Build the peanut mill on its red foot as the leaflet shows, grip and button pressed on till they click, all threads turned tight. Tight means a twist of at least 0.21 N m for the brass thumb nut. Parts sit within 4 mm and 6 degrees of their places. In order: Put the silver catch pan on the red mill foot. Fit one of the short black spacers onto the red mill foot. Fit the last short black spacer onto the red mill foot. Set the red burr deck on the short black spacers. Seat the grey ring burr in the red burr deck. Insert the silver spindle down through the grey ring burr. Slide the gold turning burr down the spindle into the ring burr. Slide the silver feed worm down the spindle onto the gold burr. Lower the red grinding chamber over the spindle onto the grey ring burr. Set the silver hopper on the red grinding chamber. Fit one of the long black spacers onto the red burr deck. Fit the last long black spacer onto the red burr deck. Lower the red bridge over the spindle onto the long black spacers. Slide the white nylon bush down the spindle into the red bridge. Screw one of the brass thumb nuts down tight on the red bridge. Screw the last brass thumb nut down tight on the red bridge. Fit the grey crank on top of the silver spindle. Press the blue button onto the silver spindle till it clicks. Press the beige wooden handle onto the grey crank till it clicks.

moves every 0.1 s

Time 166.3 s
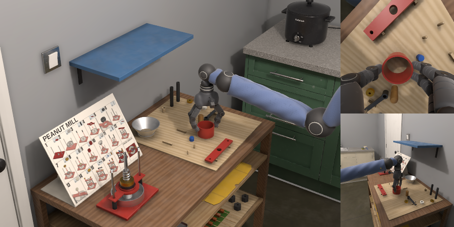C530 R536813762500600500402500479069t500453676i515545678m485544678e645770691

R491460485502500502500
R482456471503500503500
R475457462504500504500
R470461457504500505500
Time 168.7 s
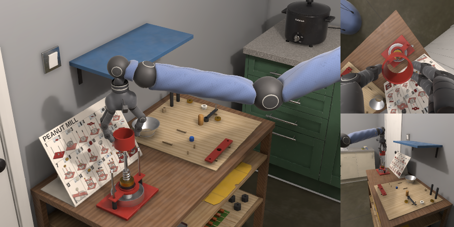C530 R455756652500600501402501479069t500453676i515545678m485544678e584715651

R501509497
R502501499
hold
hold
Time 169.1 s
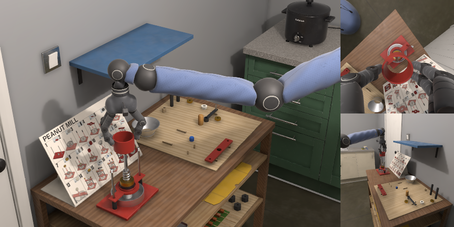C530 R455758651499600500402500479069t500453676i515545678m485544678e585717650

hold
hold
hold
R502497500
hold
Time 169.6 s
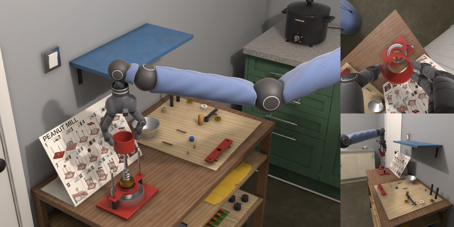C530 R455758651499600500402499479069t500453676i515545678m485544678e585717650

hold
hold
R503509499500500499500
R503521500
R503532499
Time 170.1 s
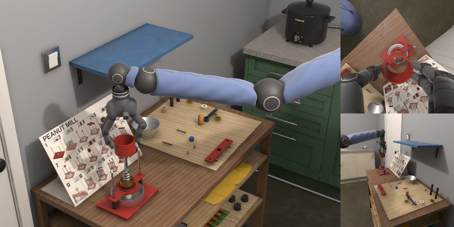C530 R455763652501600500402501479069t500453676i515545678m485544678e585718651

R502538499499500500500
R502542498
R502541498
R502540498
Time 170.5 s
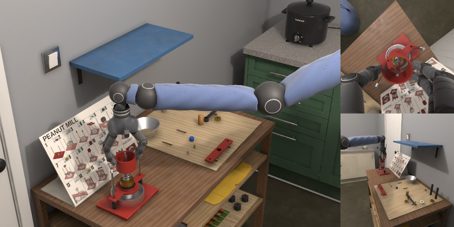C530 R455780652501600499402501479069t500453676i515545678m485544678e587720650

R502537499
R502528499
R502519499
R502507499
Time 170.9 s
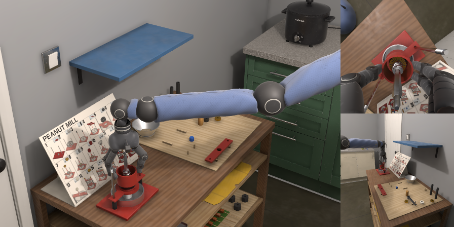C530 R455797652501600499402501479069t500453676i515545678m485544678e586719650

R502500499
hold
R502496499
hold
R502498499
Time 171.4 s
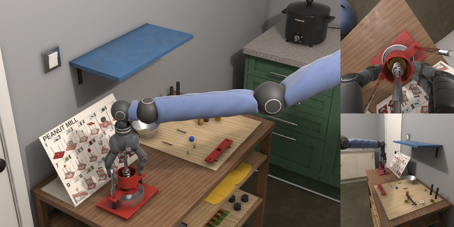C530 R455797652501600499402501479069t500453676i515545678m485544678e586720650

R501500500
R501500500
R502500500
R502500499
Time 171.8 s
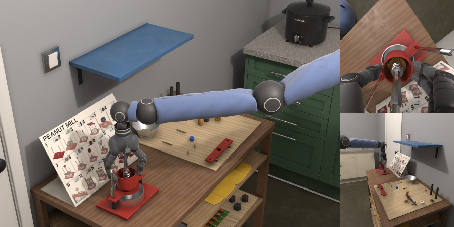C530 R455799652501600499402501479069t500453676i515545678m485544678e586719650

R502500499
R503500499
R503500499
R502500499
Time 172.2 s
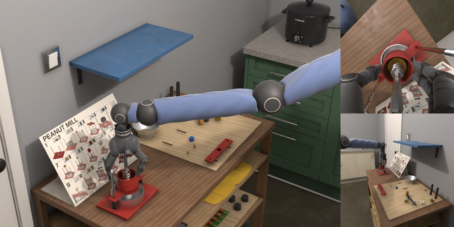C530 R455800652501600499402501479069t500453676i515545678m485544678e586718650

R502500499
R503500499
R503499499
R503500499
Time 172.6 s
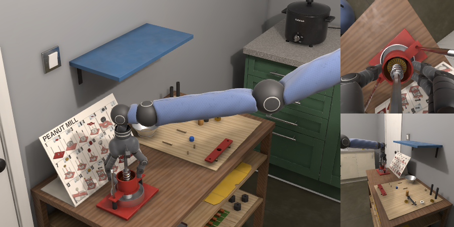C530 R455802652501600499402501479069t500453676i515545678m485544678e585718650

R503500499
R503496499
hold
hold
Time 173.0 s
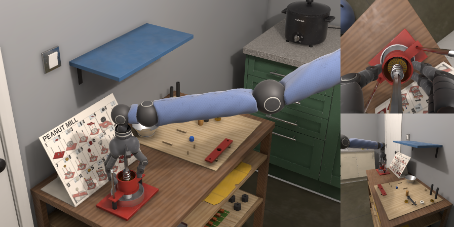C530 R455802652501600499402500479069t500453676i515545678m485544678e585718650

hold
hold
hold
R502497499t500510499i500492499m500493499
Rt500502500i500499500m500499500
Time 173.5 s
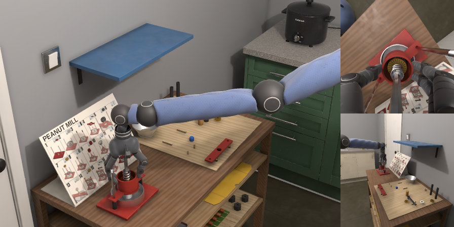C530 R455802652501600499402501479069t500453676i515545678m485544678e585718650

Rt500499500i500501500m500501500
R503494499t500498500i500502500m500502500
R503484499t500497500i500504500m500504500
R502472500t500494500i500506500m500507500
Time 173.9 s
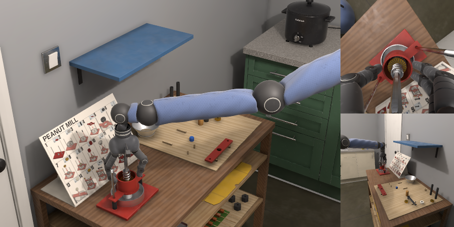C530 R455799652501600499402500479074t500450677i515548678m485547678e586719650

R502458500t500492500i500508500m500509500
R501449500t500494500
R501447500t500497500m500504500
R501450499
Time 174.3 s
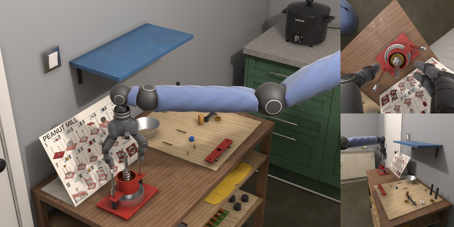C530 R455779652500600499402500479089t500443677i515555678m485555678e587720650

R501460499
R501472499
R501486499
R502495499
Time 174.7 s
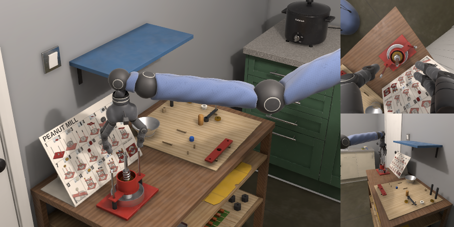C530 R455767652500600499402500479089t500443677i515555678m485555678e585718650

hold
hold
R509497498501500502500t500496500i500504500m500504500
R519496496502500505500t500488500i500513500m500513500
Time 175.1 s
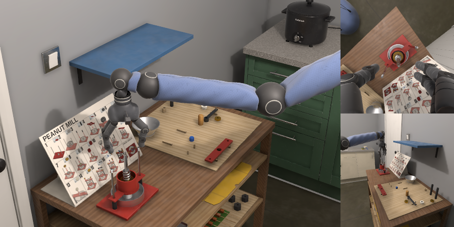C530 R458767651498600500402498479093t500441677i515557678m485557678e587721650

R529498494502500507500t500481500i500520500m500521500
R536498492502500508500t500479500i500522500m500523500
R542500491502500509500t500485500i500516500
R547501489503500510500t500489500
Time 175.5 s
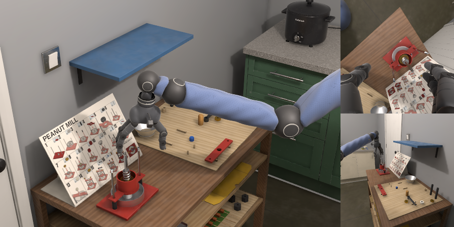C530 R473766648484599503403485479140t500419677i515581678m485581678e604744651

R548501489503500510500
R545500489503500509500
R539500490502500508500t500501500
R530500492502500507500
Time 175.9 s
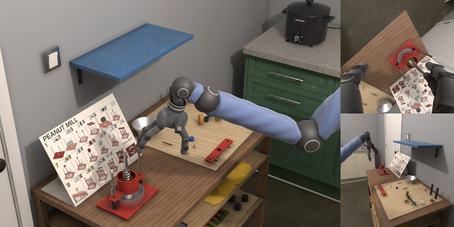C530 R491767644470595506407472478144t500415677i515583678m485582678e624763656

R520500494501500504500
R509500497
R502499498500500500500
R501499499
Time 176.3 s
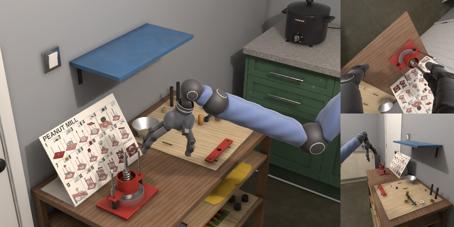C530 R495767643467594507407469478143t500416677i515583678m485582678e629767658

hold
hold
hold
B504497500
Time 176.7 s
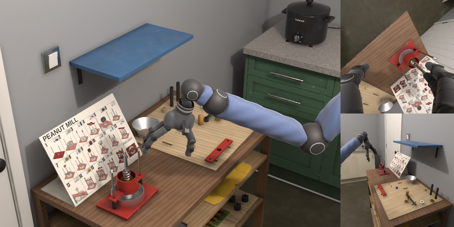C530 R495767643467594507407469478143t500416677i515583678m485582678e630767658

B511491501
B519483502
B527477503
B535471503
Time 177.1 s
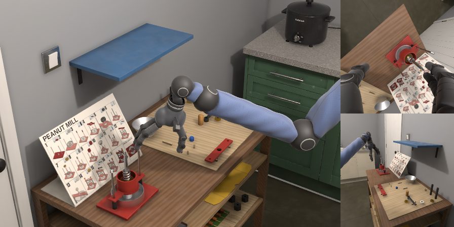C530 R485767650467594507408470477143t500416677i515583678m485582678e621767664

B540467504
B543464504
B543463504
B542464504
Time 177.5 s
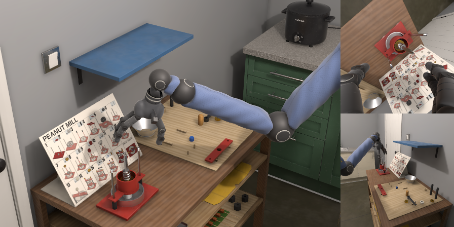C530 R465767664467594506408470476143t500416677i515583678m485582678e603767679

B540467504
B536471503
B529476503
B521482502
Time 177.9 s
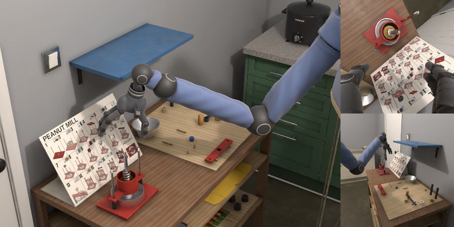C530 R451767674467594506408470475143t500416677i515583678m485582678e587767691

B512489501
hold
hold
hold
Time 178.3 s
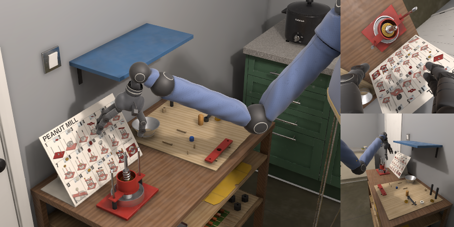C530 R450767675467594506408469475143t500416677i515583678m485582678e584767694

hold
hold
hold
hold
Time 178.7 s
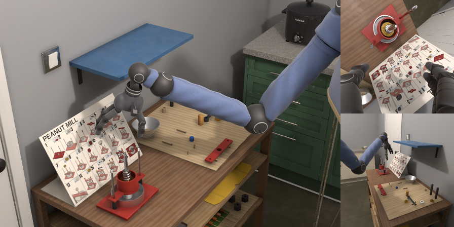C530 R449767675467594506408470475143t500416677i515583678m485582678e583767693

hold
R508503507
R515511517500500501500
R525519525501500503500
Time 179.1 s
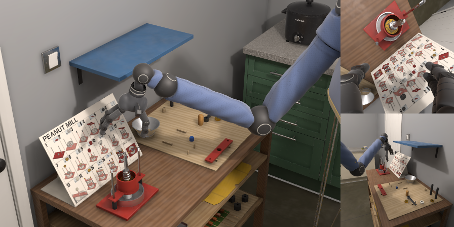C530 R453771680466594506408468475143t500416677i515583678m485582678e587770695

R534523529502500506500
R540526531503501509500
R542528534505501511500
R540529537506501512500
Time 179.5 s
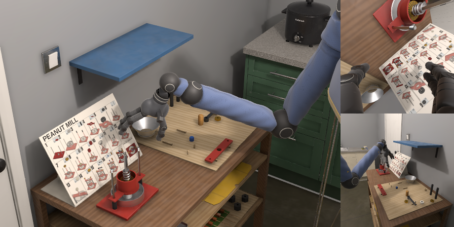C530 R470783696453588511414457474143t500416677i515583678m485582678e612781707

R537529539507501512500
R534528541507501510500
R531527544508501509500
R526526546507502506500
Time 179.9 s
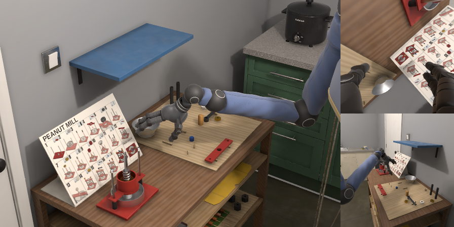C530 R483795715441578521420448470143t500416677i515583678m485582678e639783732

R521524550506502502500
R514522552504502497500
R507519553501502492500
R497514550497502487500e477514447
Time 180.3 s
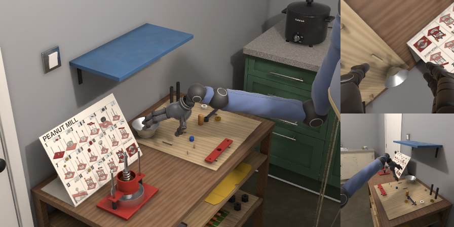C530 R487804736445579525418452470143t500416677i515583678m485582678e649784733

R490509546495502484500e450508445
R484504540493502482500
R481502532491501481500
R478498527491501481500
